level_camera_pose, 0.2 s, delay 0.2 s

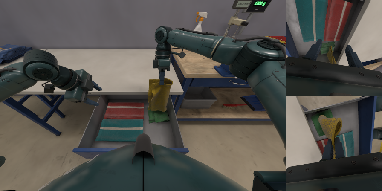R 96 311 400, 4 96 -27, 0 -27 -96, 7. L -208 311 299, 24 90 35, 2 -37 93, 64. Base. Head 0 46. Camera 1256, 0 72 70, 100 0 0
R524578350504596473500473404007 L448578325524590535502463593064 B500500500 E500500

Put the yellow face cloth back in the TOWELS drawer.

R524581343503595469501469405006
